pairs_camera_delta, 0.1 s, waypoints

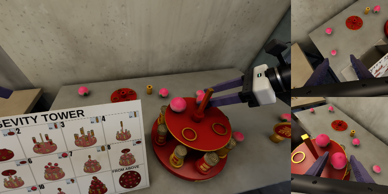R 213 1 421, -58 24 78, 57 -56 60, 71. L -397 -20 310, 15 34 93, 94 24 -24, 71. Base. Head 0 44. Camera 491, 0 -72 -69

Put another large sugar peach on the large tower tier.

R: position x=-9 y=-33 z=-9 rotation rx=-0.4 ry=+0.6 rz=+0.4 | L: position x=+0 y=-1 z=+1 rotation rx=-0.4 ry=-0.3 rz=-0.2 | base forward=+0 left=+0 turn_left=+0.0 | head pan=-0.4 tilt=+0.0
